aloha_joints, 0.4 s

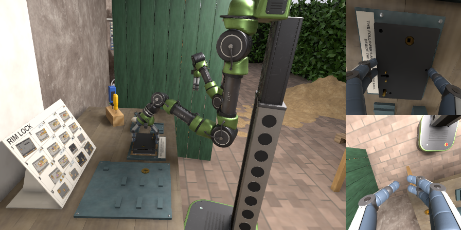R joints 37 0 138 -30 -107 -149, 325 -469 182, -1 0 -100, -8 100 0, 16, tips 0 -17 146, 12 16 147, -12 16 146. L joints -11 -8 120 -18 -76 -153, 462 181 45, 0 -1 -100, 95 30 0, 104, tips 0 61 146, 12 -60 147, -12 -60 147. Torso joints 669. Base. Camera 65 1178 616, 23 -90 -37, -96 -27 6
[-0.187, -0.134, 2.092, -0.311, -1.332, -2.674, 0.82, 0.000, 0.061, 0.146, 0.012, -0.060, 0.147, -0.012, -0.060, 0.147, 0.640, 0.006, 2.404, -0.530, -1.864, -2.593, 0.12, 0.000, -0.017, 0.146, 0.012, 0.016, 0.147, -0.012, 0.016, 0.146, 0.669, 0.000, 0.000, 0.000]

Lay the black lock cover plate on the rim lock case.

[-0.186, -0.134, 2.080, -0.311, -1.320, -2.671, 0.71, 0.000, 0.053, 0.146, 0.012, -0.054, 0.148, -0.012, -0.054, 0.148, 0.639, 0.007, 2.403, -0.531, -1.864, -2.593, 0.12, 0.000, -0.017, 0.146, 0.012, 0.016, 0.147, -0.012, 0.015, 0.146, 0.669, 0.000, 0.000, 0.000]
